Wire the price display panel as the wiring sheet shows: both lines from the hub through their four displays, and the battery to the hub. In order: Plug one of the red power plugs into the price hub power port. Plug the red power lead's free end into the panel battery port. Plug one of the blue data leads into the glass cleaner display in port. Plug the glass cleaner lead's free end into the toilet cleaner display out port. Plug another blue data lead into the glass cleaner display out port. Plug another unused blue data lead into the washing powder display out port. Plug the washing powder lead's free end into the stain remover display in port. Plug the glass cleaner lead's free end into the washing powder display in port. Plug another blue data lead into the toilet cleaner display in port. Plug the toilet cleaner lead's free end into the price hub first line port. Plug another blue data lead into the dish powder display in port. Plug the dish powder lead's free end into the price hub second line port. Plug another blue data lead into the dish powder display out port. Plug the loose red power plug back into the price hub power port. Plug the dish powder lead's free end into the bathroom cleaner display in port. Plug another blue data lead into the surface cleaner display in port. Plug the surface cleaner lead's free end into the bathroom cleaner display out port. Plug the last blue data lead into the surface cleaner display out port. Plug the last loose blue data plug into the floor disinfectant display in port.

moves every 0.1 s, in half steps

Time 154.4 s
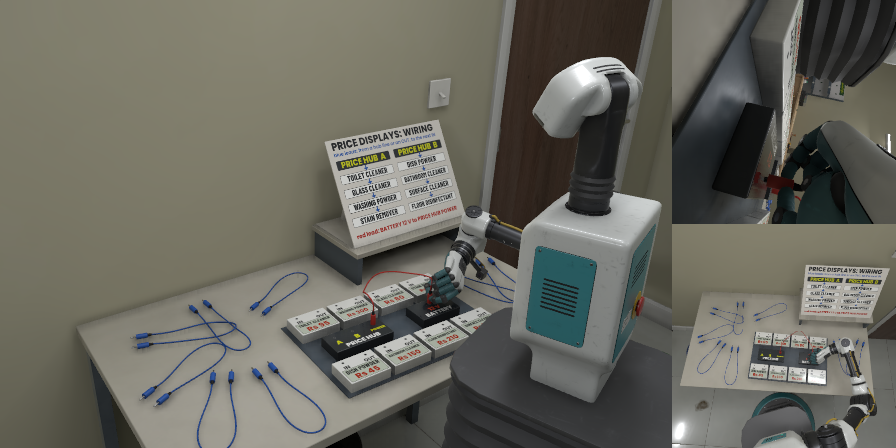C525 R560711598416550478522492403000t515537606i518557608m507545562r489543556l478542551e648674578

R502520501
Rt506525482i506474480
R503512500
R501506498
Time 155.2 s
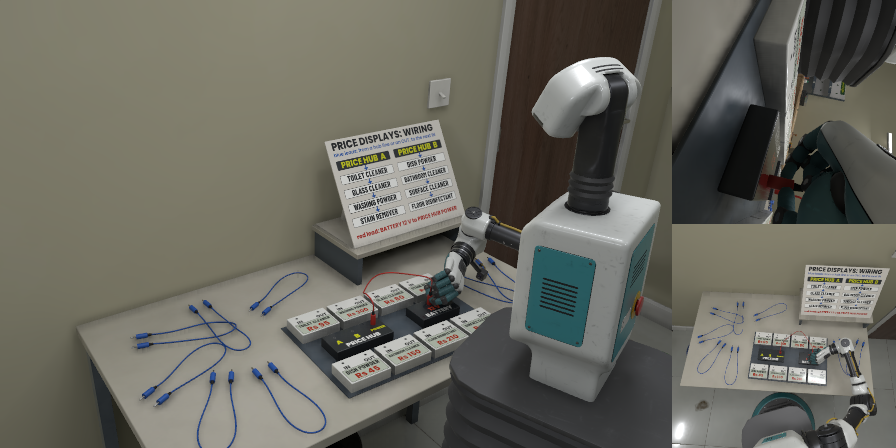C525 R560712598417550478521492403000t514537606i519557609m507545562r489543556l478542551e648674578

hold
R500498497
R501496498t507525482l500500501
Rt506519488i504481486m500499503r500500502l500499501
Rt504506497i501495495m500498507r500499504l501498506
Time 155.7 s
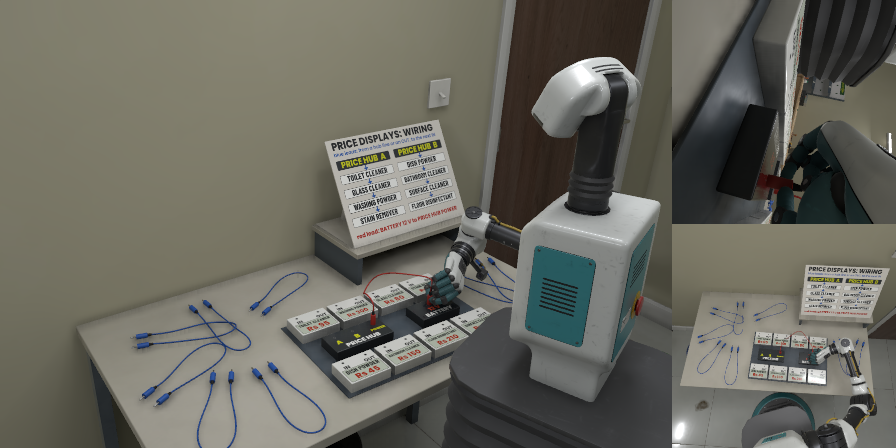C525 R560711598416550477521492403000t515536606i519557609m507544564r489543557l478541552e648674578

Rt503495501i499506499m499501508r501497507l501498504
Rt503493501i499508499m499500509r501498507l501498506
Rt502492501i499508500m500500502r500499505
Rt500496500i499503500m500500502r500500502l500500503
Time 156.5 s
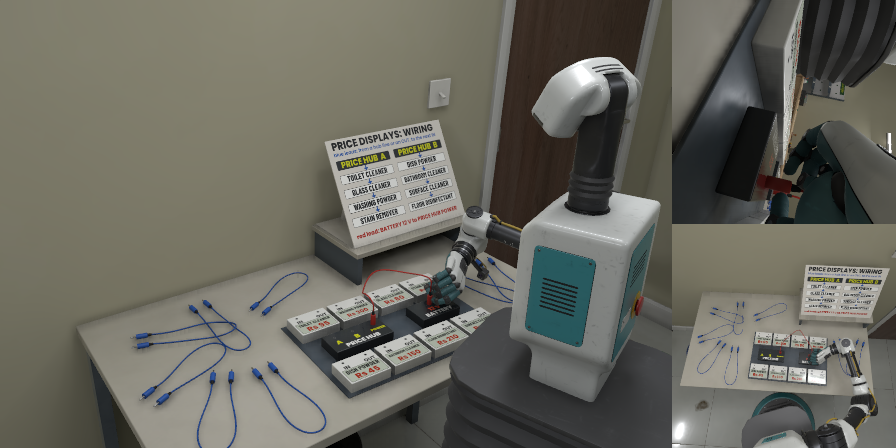C525 R561711598416550477521492403010t518529606i518565608m506544574r490540566l479539559e649674578

R526478505
R532470508
R529458508498502496500
R521448509497504490500
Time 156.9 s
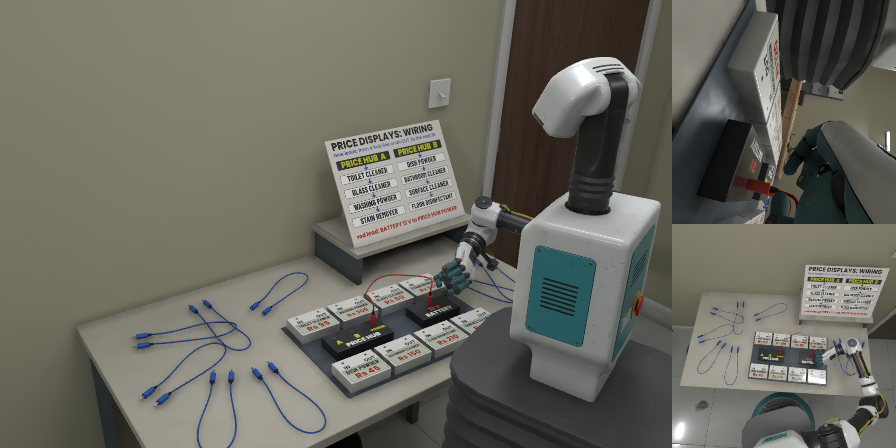C525 R567704601417552478520491402010t518530607i518565608m506544574r490540566l479539560e655666582

R513444510495510481500
R507446511491516473500
R504452511491520470500
R501462511491520470500
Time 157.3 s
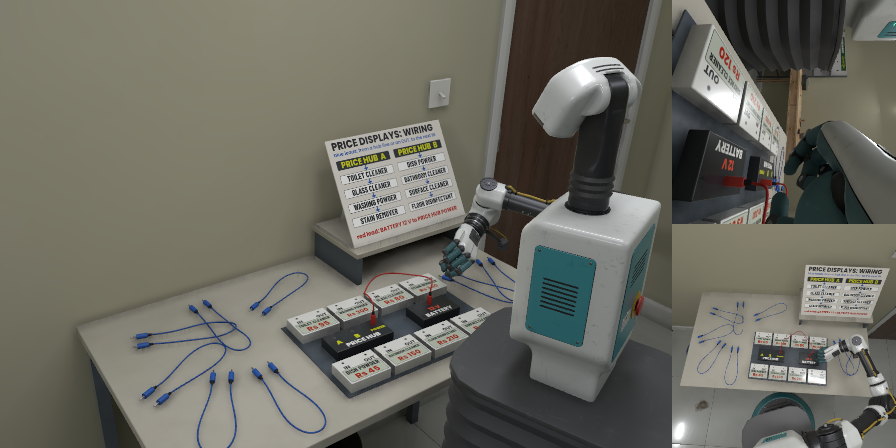C525 R570695604427566484506483402010t518530607i518565608m506544574r490540566l479539560e660656586

R499466512489522471500
R499468512491524473500
R497468510491524473500
R497468510491524473500
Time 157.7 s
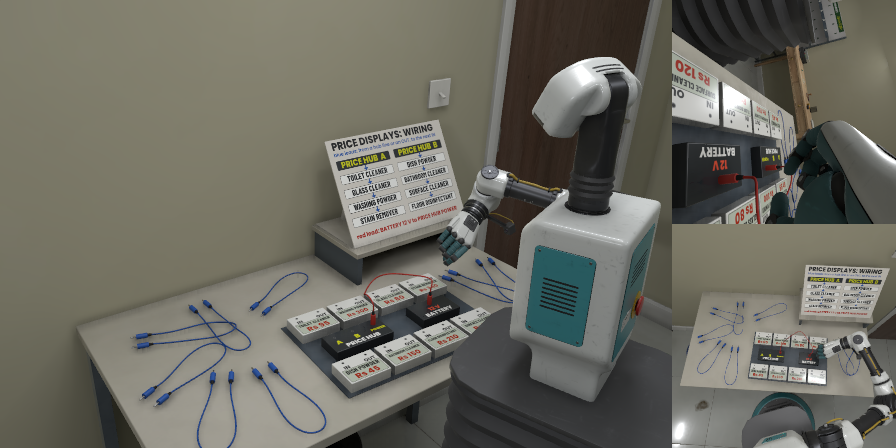C525 R570689607440579490485477404010t518530607i518565608m506544574r490540566l479539560e662650589

R497468508490524474500
R496468505489526476500
R496466502490526477500
R498466503490524480500
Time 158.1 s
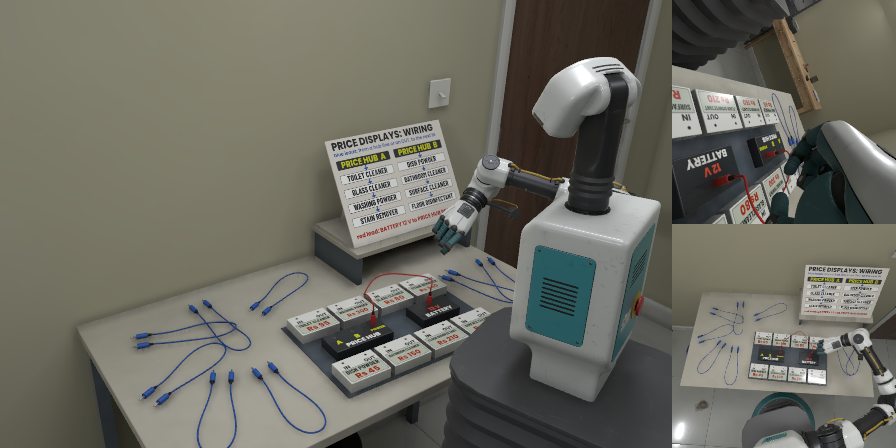C525 R570683608453588494464475410010t518530607i518565608m506544574r490540566l479539560e663644590

R497470500492518484500
R497476498493514487500
hold
R500494497
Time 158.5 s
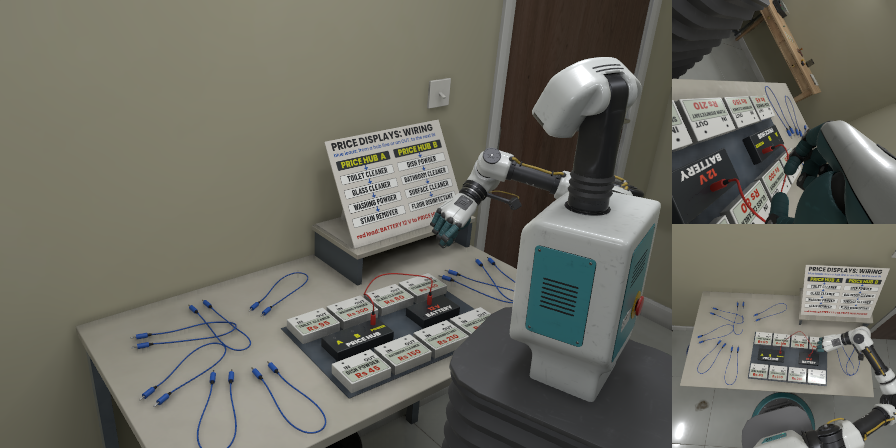C525 R570680608460591494455474415010t518530607i518565608m506544574r490540566l479539560e663641591

R500498497500500500500
hold
hold
B500500502
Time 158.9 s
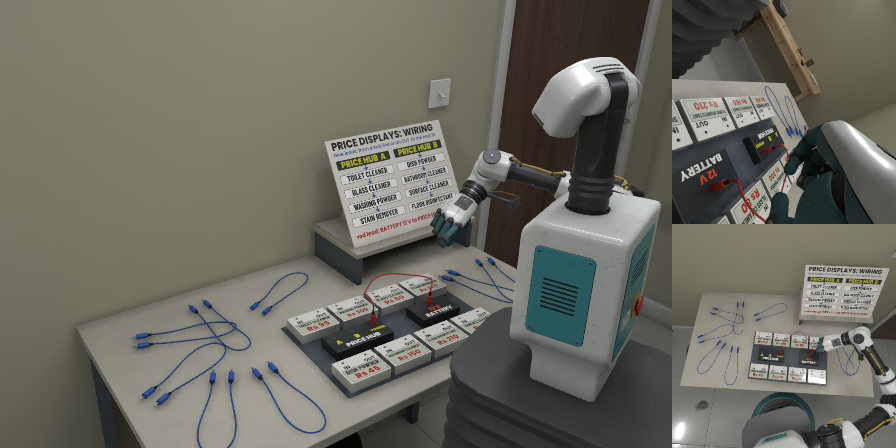C525 R570680608460591494455474415010t518530607i518565608m506544574r490540566l479539560e664641591

B499498509
B497496520
B495494532
B494492541
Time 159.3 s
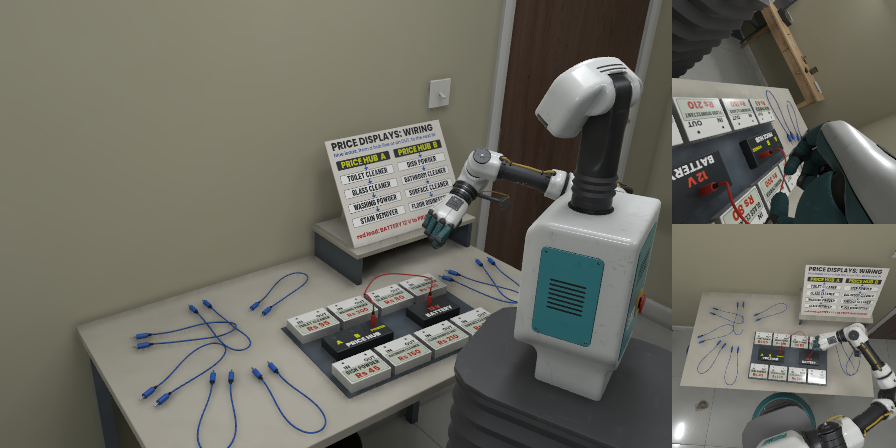C525 R565680607460591491459474412010t518530607i518565608m506544574r490540566l479539560e659641595

B493489550
B492488559
B491487566
B490485572
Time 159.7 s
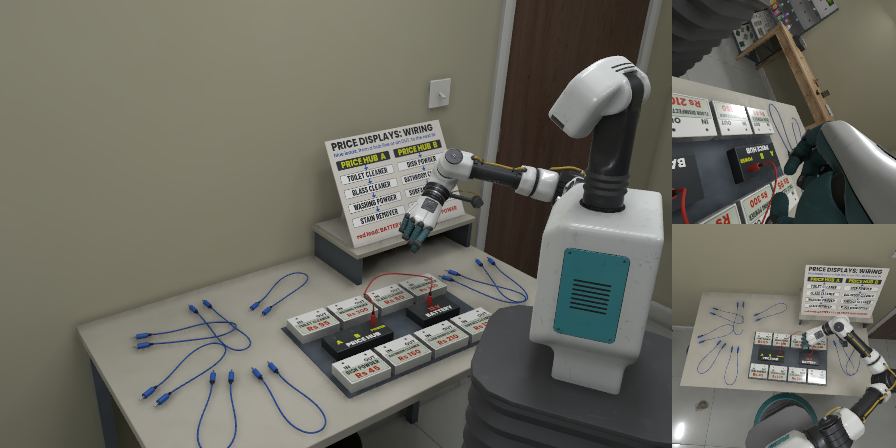C525 R550680601462591485475474407010t518530607i518565608m506544574r490540566l479539560e645641606

B489484576
B489484579
B489484581
B489484580
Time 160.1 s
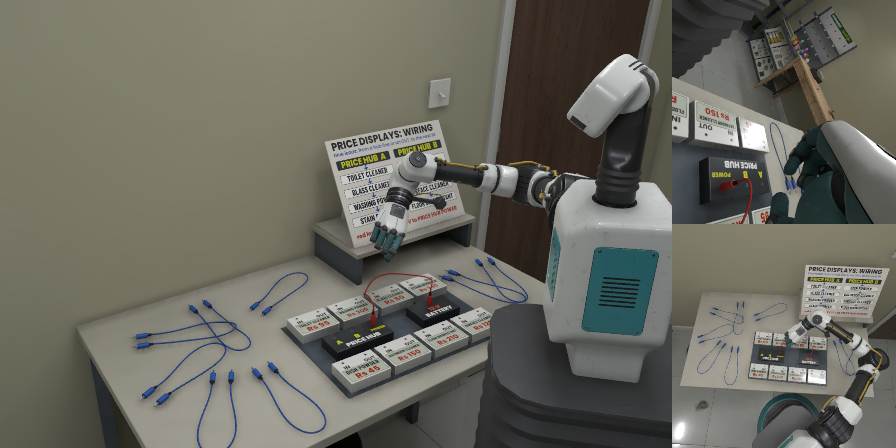C525 R530680588468591475500474403010t518530607i518565608m506544574r490540566l479539560e623641616

B489484580
B490484576
B490485572
B491486567
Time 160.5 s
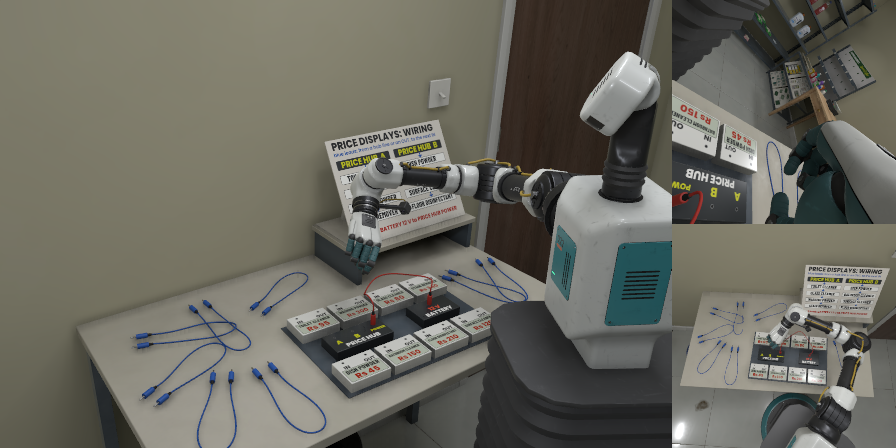C525 R517680574473591470519474405010t518530607i518565608m506544574r490540566l479539560e600641620

B492488558
B493490550
R500496497 B494492542
B495494533
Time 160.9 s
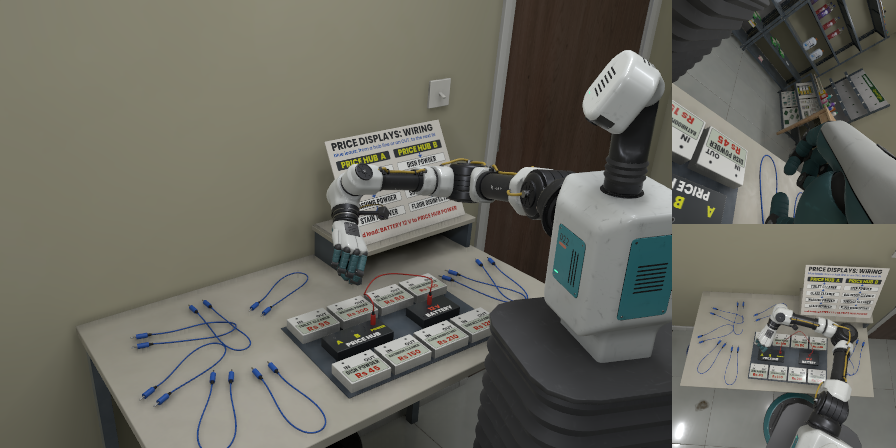C525 R509680562478591466533474409010t518530607i518565608m506544574r490540566l479539560e584641621

B497496521
B499498510
hold
hold
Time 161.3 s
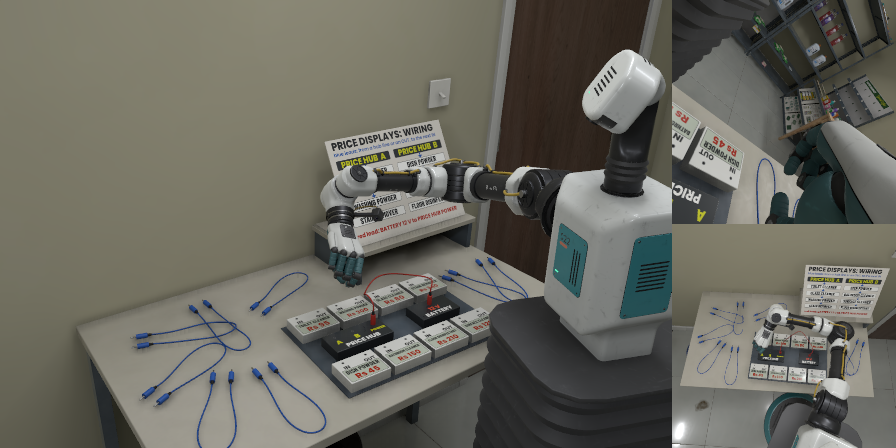C525 R507680558480591465537474411010t518530607i518565608m506544574r490540566l479539560e579641620

hold
hold
R491500505501508498500
R480502512502516494500
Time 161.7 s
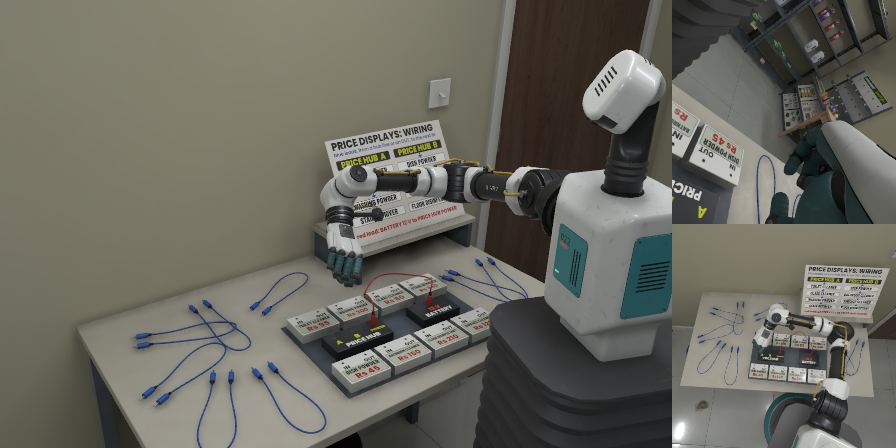C525 R506680559479592466535474410010t518530607i518565608m506544574r490540566l479539560e580641620

R470506519503526490500
R463508524504532488500
R462508526504534488500
R463508527503534487500
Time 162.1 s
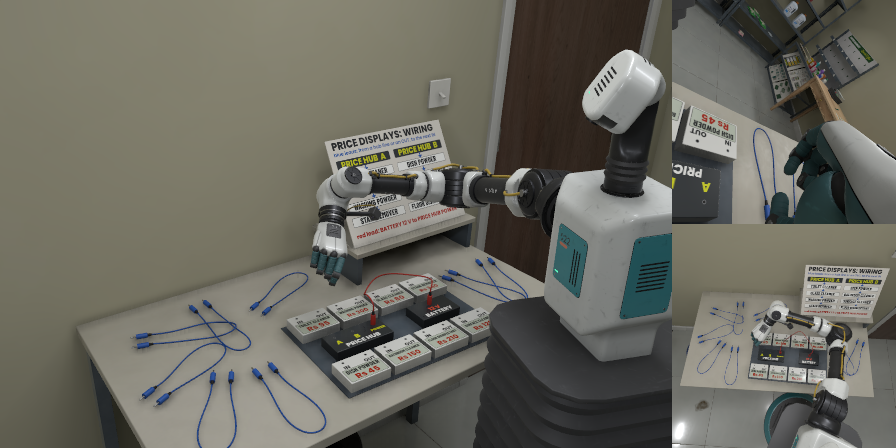C525 R498683565481594473510474404010t518530607i518565608m506544574r490540566l479539560e579644619

R465508528503534487500
R465508528503536487500
R465508528501536486500
R468508528500536487500
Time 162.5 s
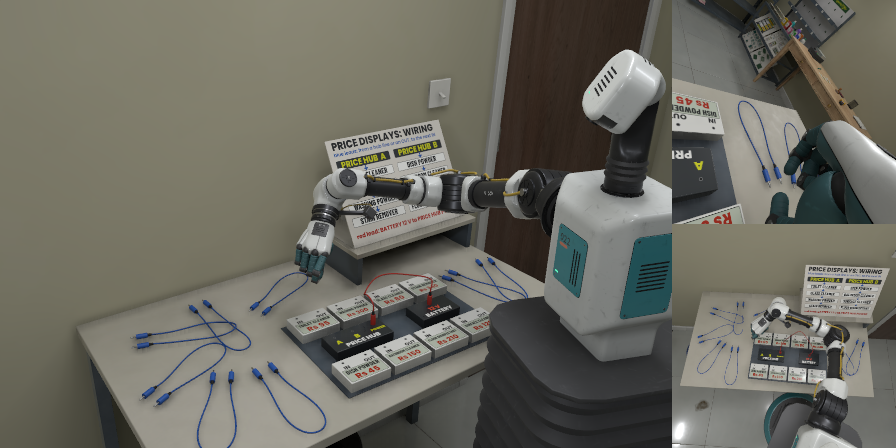C525 R491685572485596478483476405010t518530607i518565608m506544574r490540566l479539560e578647617

R468508528500536487500
R469508529500534487500
R469508529497534488500
R472508529497534488500
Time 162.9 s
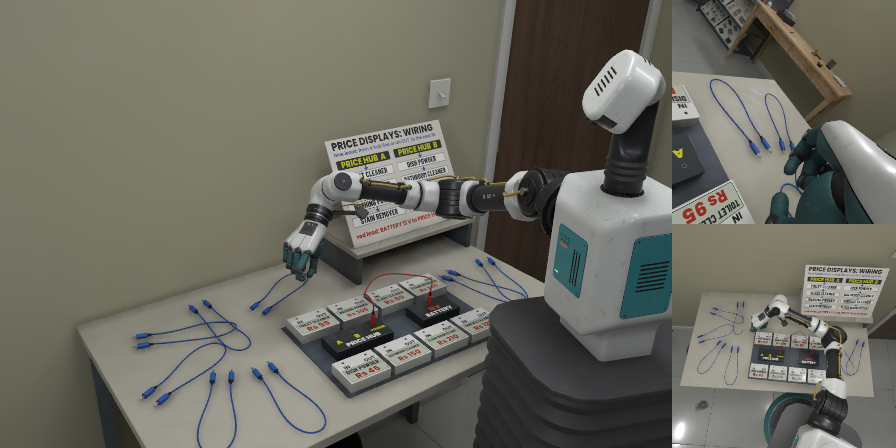C525 R484688578489597480457477412010t518530607i518565608m506544574r490540566l479539560e576650615

R472508529497536488500
R473508527496536489500
R475508526496536489500
R475508529494534488500
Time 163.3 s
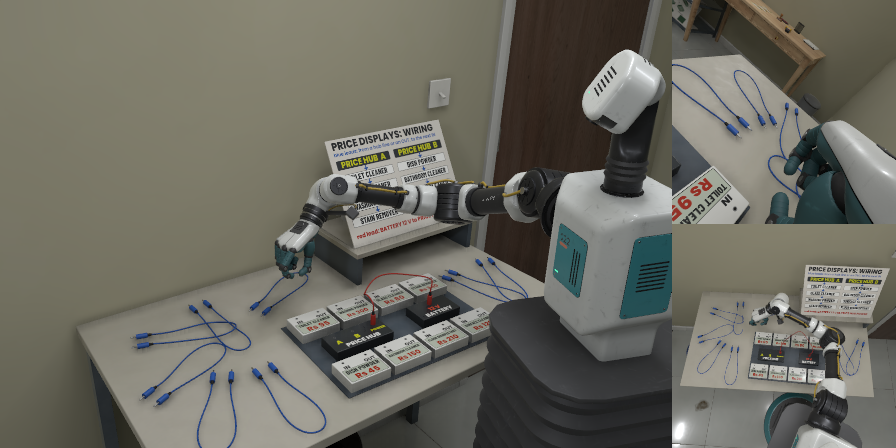C525 R478690584493598479434480427010t518530607i518565608m506544574r490540566l479539560e575652614

R475508529494534488500
R478508528493536489500
R478508528493536489500
R478510528493534489500
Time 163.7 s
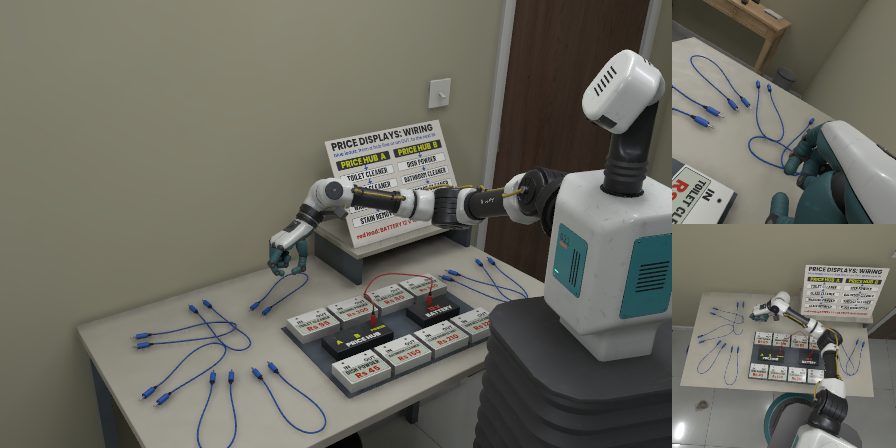C525 R473692591496597475417483447010t518530607i518565608m506544574r490540566l479539560e574655612

R478508528492534491500
R479508527492534491500
R481510528491536493500
R479512527491536493500
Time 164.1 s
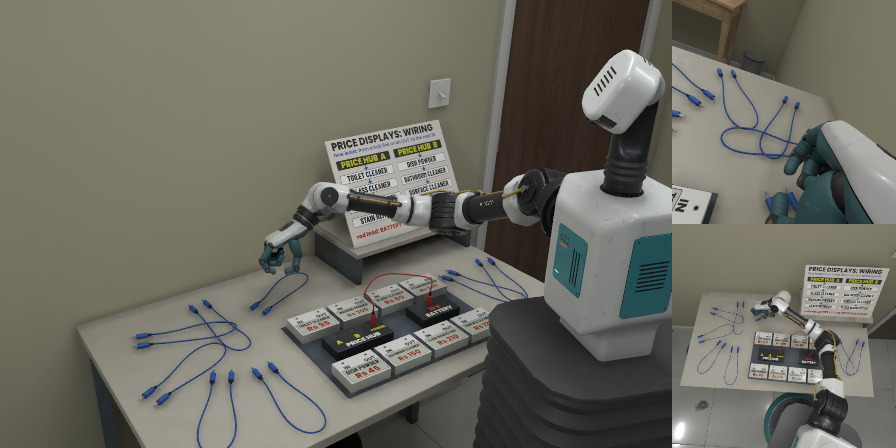C525 R468695597495595469405486471010t518530607i518565608m506544574r490540566l479539560e572657609

R481512528491536493500
R482510526491534493500
R482512526489534494500
R482514526488536493500
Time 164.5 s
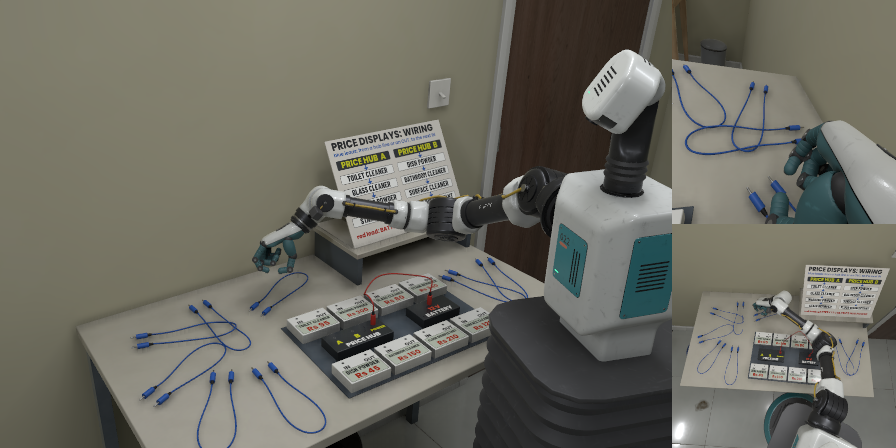C525 R463698603492593463401490497010t518530607i518565608m506544574r490540566l479539560e571660607

R483516525488536493500
R483514525489534494500
R483518525488534496500
R484522523488534496500
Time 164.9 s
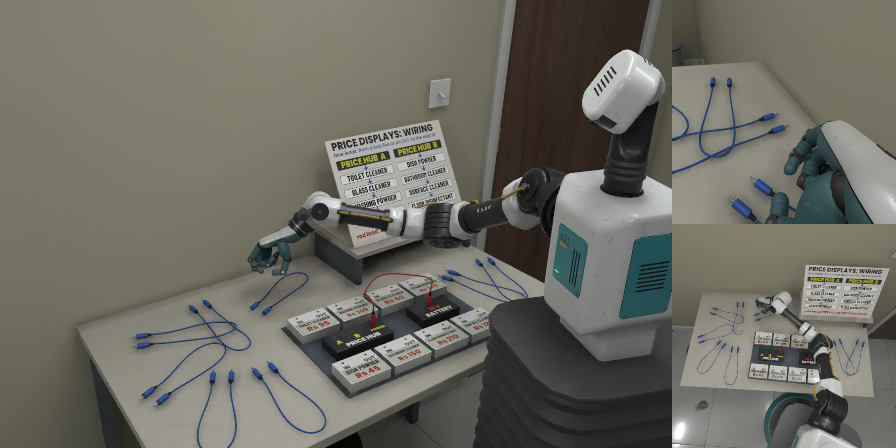C525 R460702607487590458402495519010t518530607i518565608m506544574r490540566l479539560e568663603

R485524519488534496500
R486524514490530497500
R489530507491524498500
R492532501494518501500
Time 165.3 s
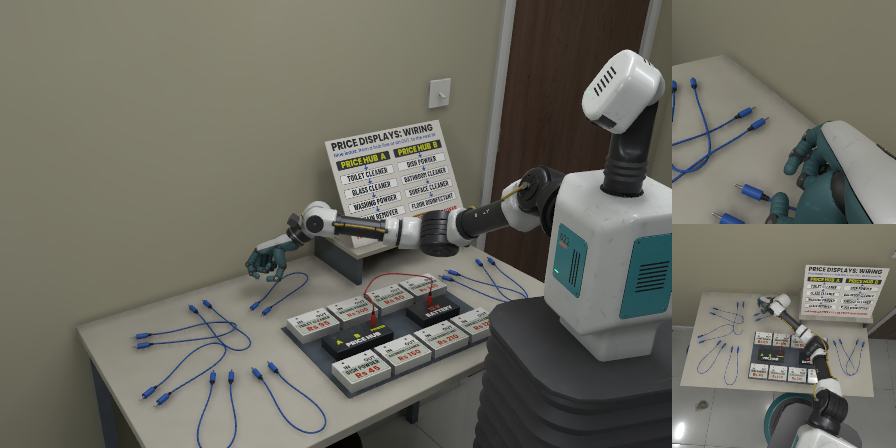C525 R456709611479586454409500541010t518530607i518565608m506544574r490540566l479539560e566666599

R497520498
hold
R503496500
hold
hold
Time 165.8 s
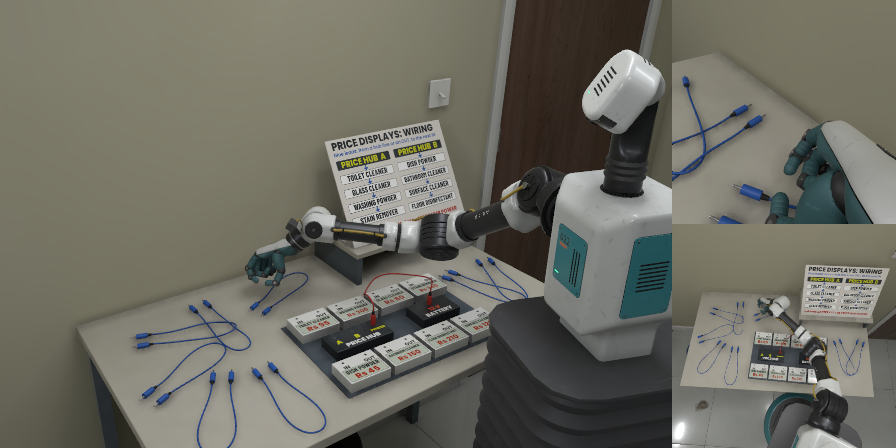C525 R455711611478586454410500543010t518530607i518565608m506544574r490540566l479539560e565667597

R494502488
R486510479500502500500
R482518471
R483524474
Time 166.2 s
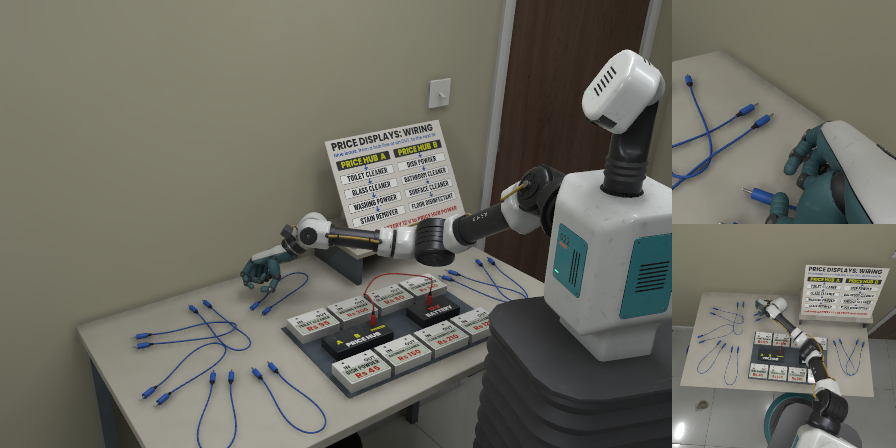C525 R452715607478586454410500544010t518530607i518565608m506544574r490540566l479539560e562669593

R488528480
R494528488
R499524492
R502516497501502498500
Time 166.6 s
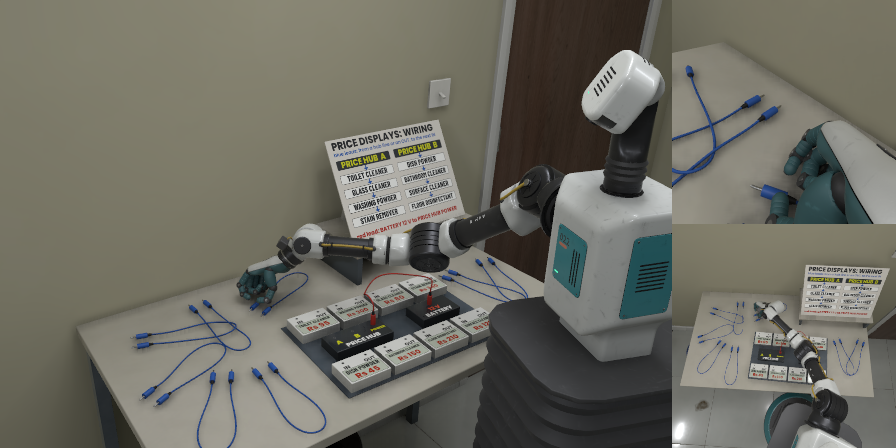C525 R450720605478586454410500544010t518530607i518565608m506544574r490540566l479539560e558669588

R502512497
R502510497
R502508497
R503506500
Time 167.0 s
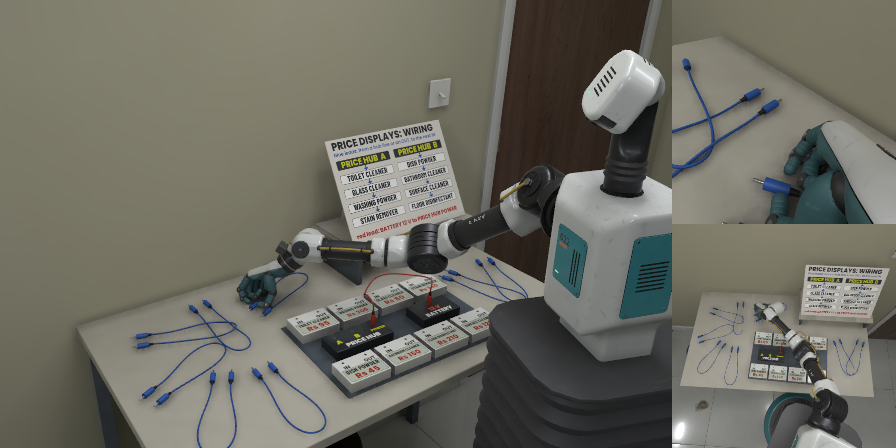C525 R450724605478586455411501545010t518530607i518565608m506544574r490540566l479539560e557669586

hold
R504498498
hold
Rt499504500i500495501
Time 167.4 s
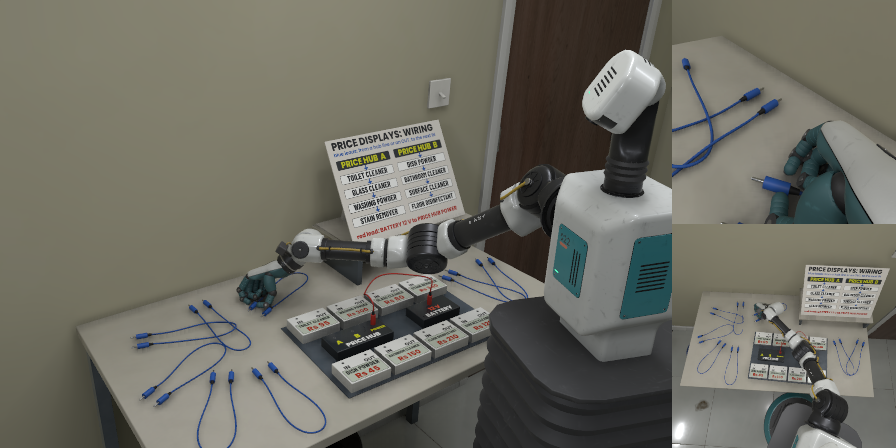C525 R450724605478586455411501545009t518530607i518564608m506544574r490540566l479539560e557669586

hold
Ri501495500
Rt500502500i501494500
Rt500502500
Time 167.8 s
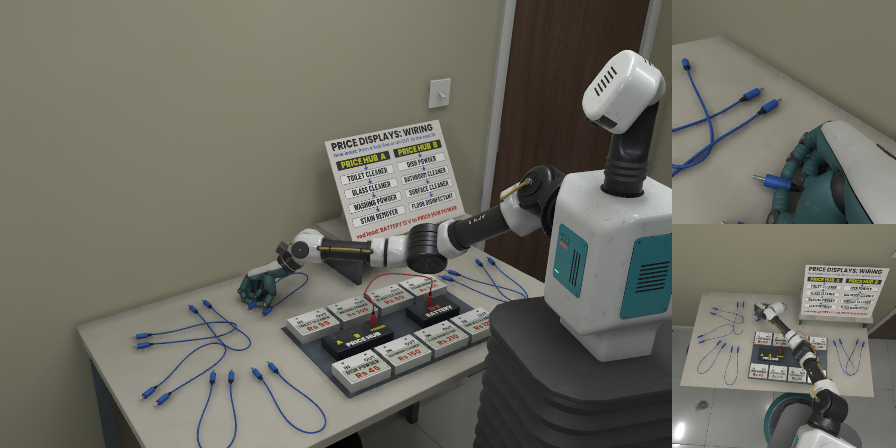C525 R450724605478587455411500545002t518534607i519558608m506544574r490540566l479539560e557669586

Rt500499500i500499500
Rt500502497i500497497m500500499r500500499l500500499
Rt500507496i501493495m500500497r500500497l501500497
Rt501510494i502490494
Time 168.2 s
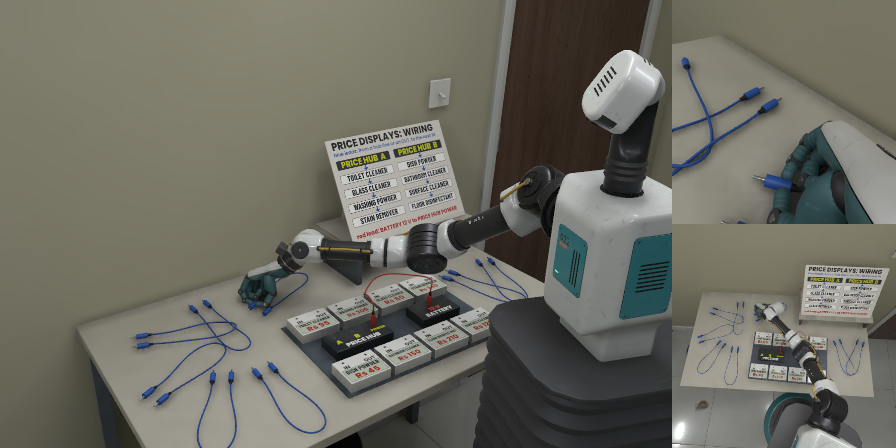C525 R450724605478587455411501545001t518534605i519557607m506544573r490540565l479539558e557669586

Rt501506498i501494498m500500497r500500497l501501497
R504492498t501506497i501494497m500500497r500500497l501500497
R504484498t500503499i500497499m500500497r500500497l500500498
R504472498t500502499m500500497r500500497l500500498
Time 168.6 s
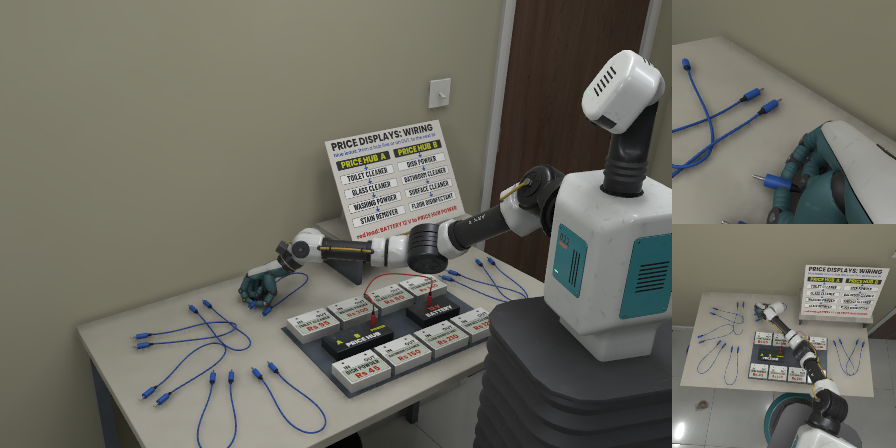C525 R450723605478587455411501545001t518535606i519557607m506544568r491540561l479539555e557670586

R503460500m500500497r500500497l500500498
R504452498m500500497l500501498
R502442497m500500497r499501498l500501498
R502450497t500505498i501494498m500500497
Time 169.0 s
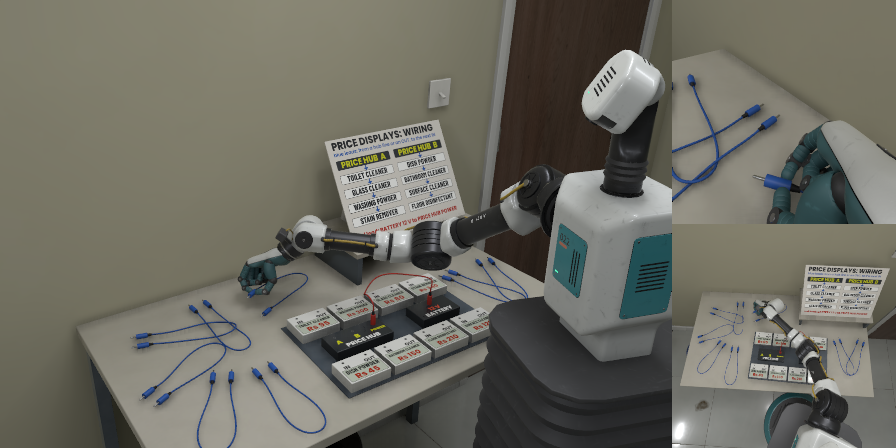C525 R450713605478587455411500545001t518534606i519557607m506544564r490540558l479540552e560669590

R503472500
Rm500501499r500501499l500501499
hold
hold
R502494497r500502499
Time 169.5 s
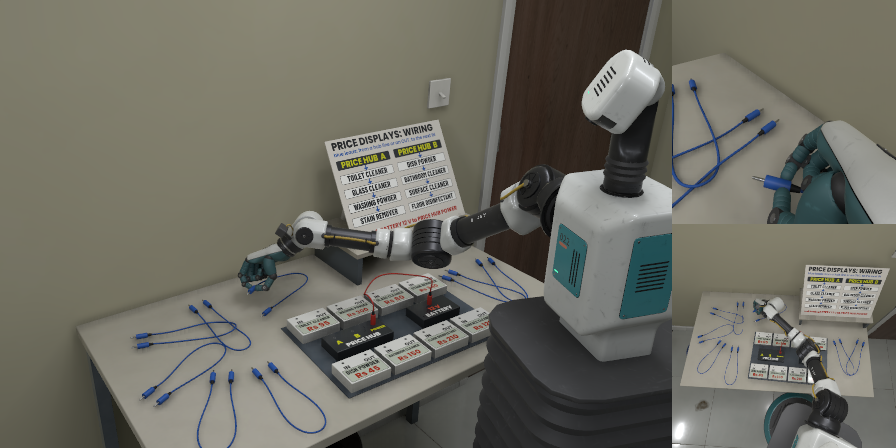C525 R450712605478587455411501545001t518534606i519556608m506545563r490541557l478541551e560669591

hold
R507486501503498500500
R515470504508494499500
R523450506517490498500
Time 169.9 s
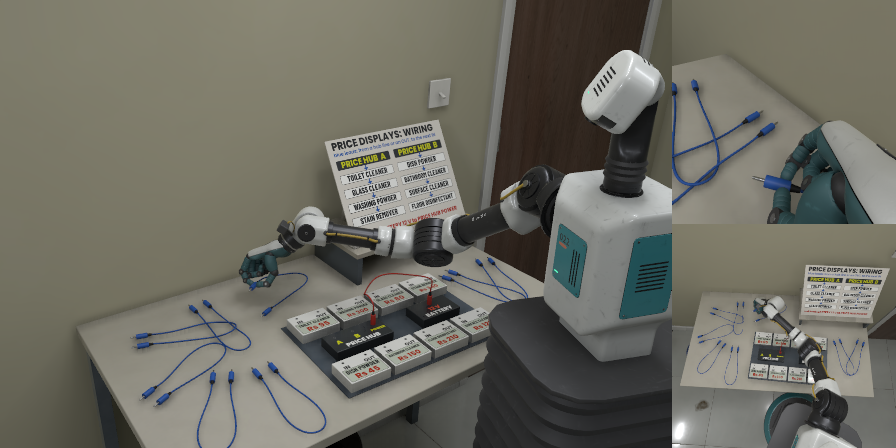C525 R451708606480588458409499542001t518534606i519556608m506545563r490543556l478541551e561668592

R533436503524488496500i501494497
R540428501526486493500t501507497i502493496
R544428496527486491500t501508496i502492495
R543432491529486492500t501509495i502491495
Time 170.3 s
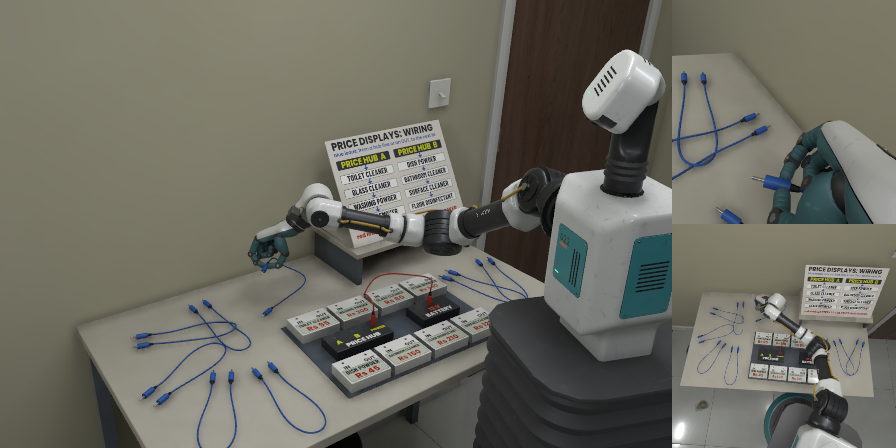C525 R460695607487596474406496533001t518534606i520556608m506545563r490543556l478541551e568666600

R545436485529488492500t501511495i501490495
R548438482529488492500t501512494i501489494
R547444479526490493500
R542454479523490493500
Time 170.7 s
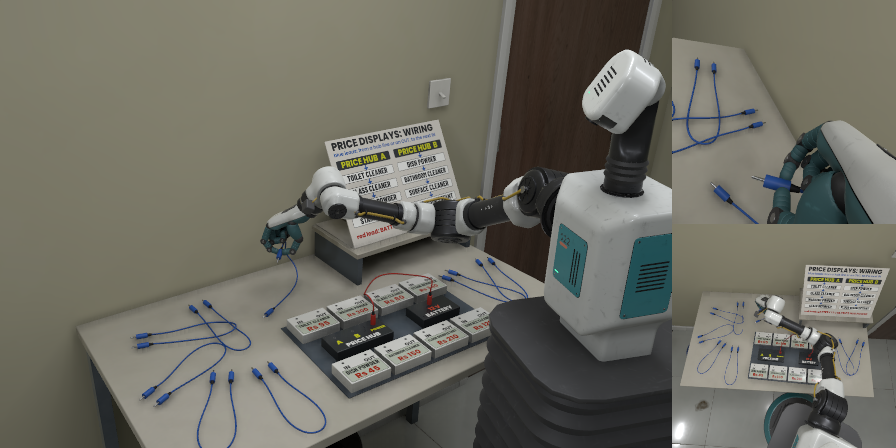C525 R469684604493600494403495525001t518535606i520556608m506545563r490543556l478541551e573661607

R533462480519492495500
R524474486512494497500
R512486491t501510495i501491494
R505496497501500498500t501506497i500494497m500500499l500501500
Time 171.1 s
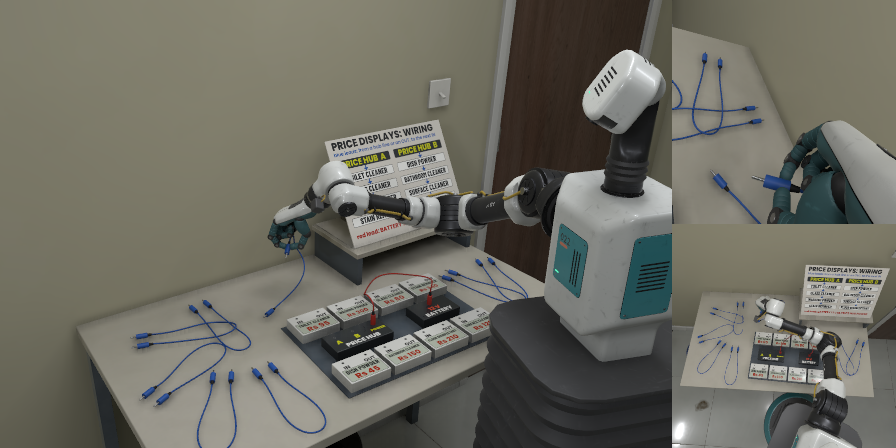C525 R473680602495600501402494521001t518535606i520556608m506545563r490543556l478541551e575659610

Rt501505497i500495497
hold
hold
B500500498
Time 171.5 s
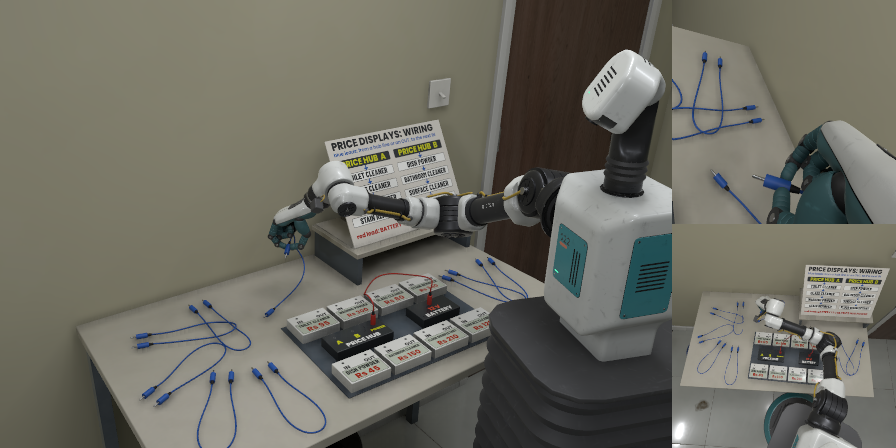C525 R473680602495600501403495522001t518534606i519556608m507545562r490543556l478542551e575659610

B500502486
R501496498 B500504468
B500506454
B500507450
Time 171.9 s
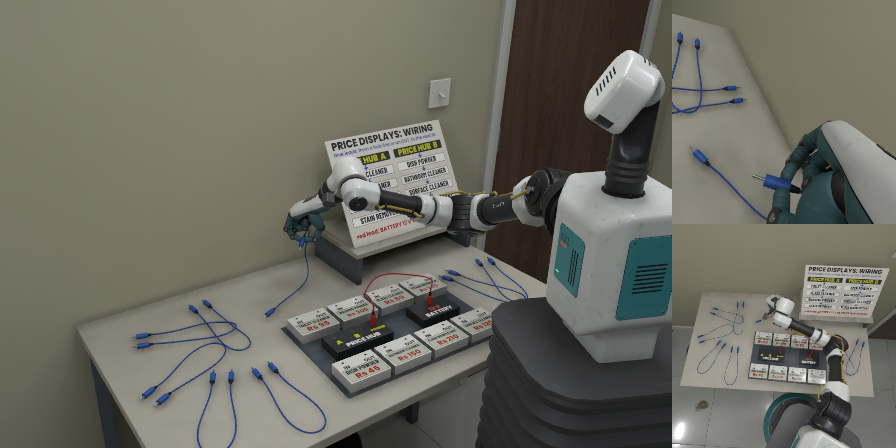C525 R484680615495600502405495531001t518534606i519556608m507545562r490543556l478542551e584659612

B500506456
B500503471
hold
hold
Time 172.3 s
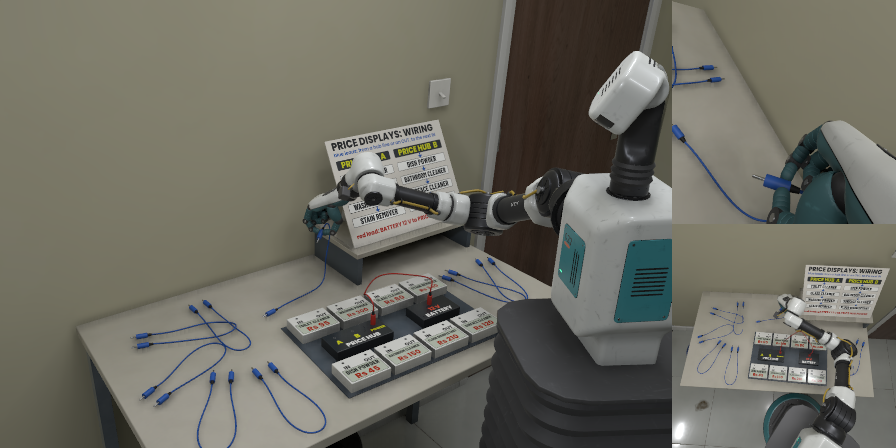C525 R493680623495600502408495538001t518534606i519556608m507545562r490543556l478542551e594659613

hold
hold
hold
hold
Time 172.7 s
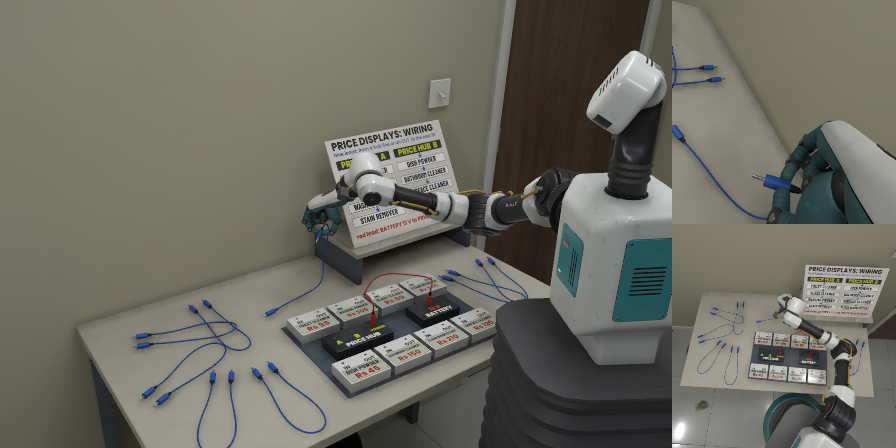C525 R493680623495600502408495538001t518534606i519556608m507545562r490543556l478542551e594659613

hold
hold
R506508499508498499500
R514520498517496498500
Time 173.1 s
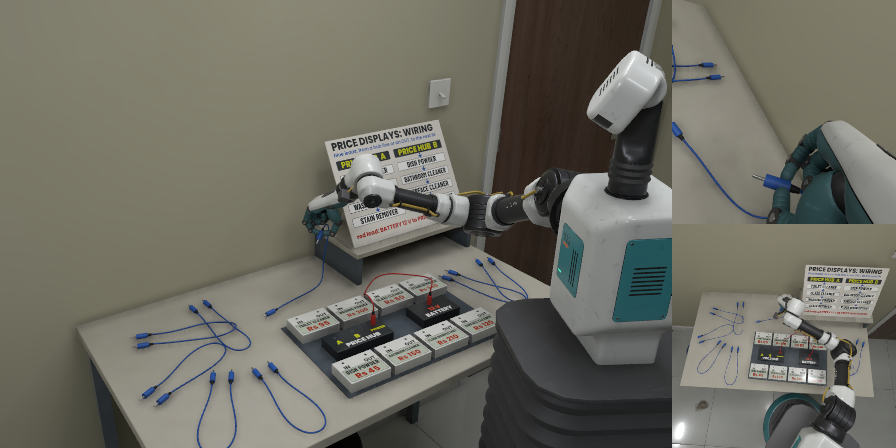C525 R493681623496600504407494537001t518534606i519556608m507545562r490543556l478542551e594660613

R522532497525492497500
R527534498531490496500
R531534496534488496500
R533530493534486496500
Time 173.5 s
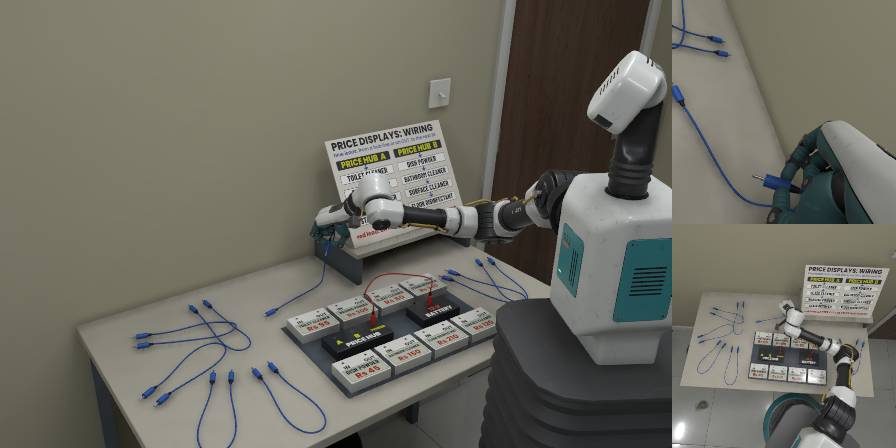C525 R498688624497597524405490529001t518534606i519556608m507545562r490543556l478542551e600664612

R536526490534486496500
R537522488534486496500
R537518488532486495500
R537516486532484495500t500505498m500500501
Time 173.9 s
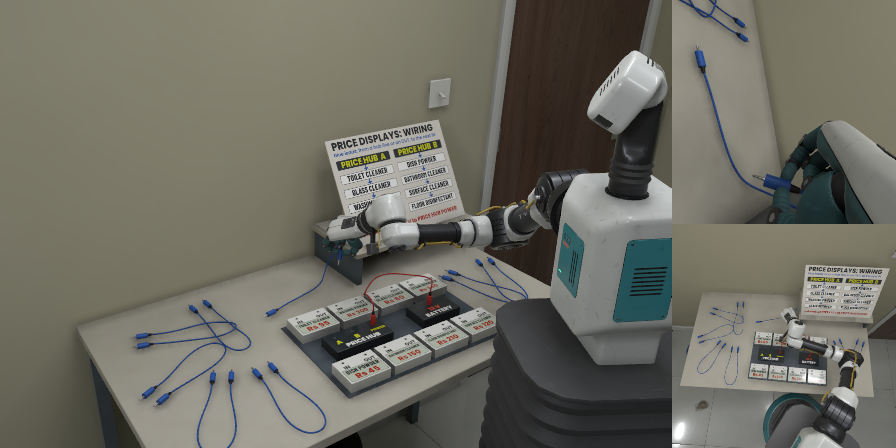C525 R505693623496589546402487516001t518534606i519556608m507545562r490543556l478542551e609667611

R538512481532484495500
R539510480534484496500
R541506477532482498500
R543506475531482496500
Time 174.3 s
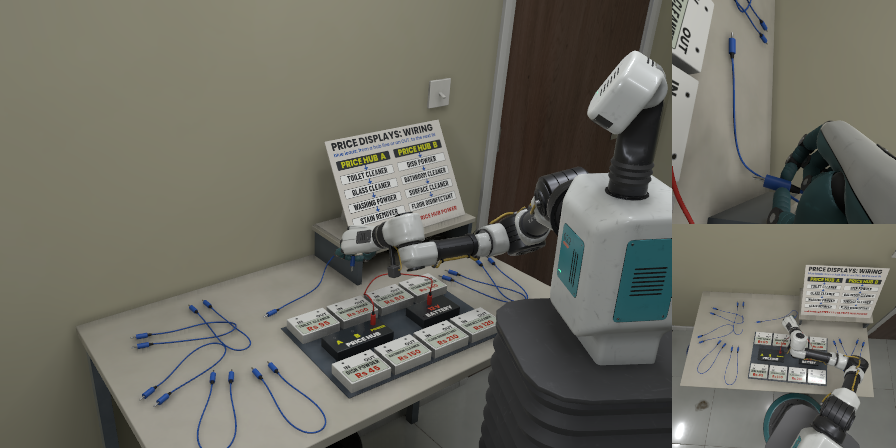C525 R513695620491576565401487501001t518534606i519556608m506545563r490543556l478542551e618670609

R543504475531482496500
R542504472531482496500
R541506471530484498500
R537510473526486500500
